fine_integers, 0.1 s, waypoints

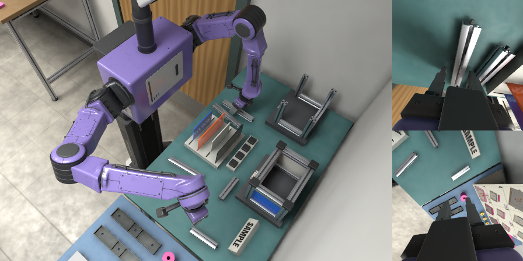R 531 -329 297, 1 0 -100, 95 -32 0, 38. L 306 283 25, -28 0 -96, 0 -100 0, 51. Base. Camera 712 -550 1239, -33 42 -84, 78 63 1
53077,-32858,29715,25511,18327,92,3758,30592,28252,2539,31077,-25,-4468,5146,0,0,0

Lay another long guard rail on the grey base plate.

53051,-32880,29716,25527,18342,114,3758,30591,28241,2186,31080,95,-4341,5146,-3,-1,-6
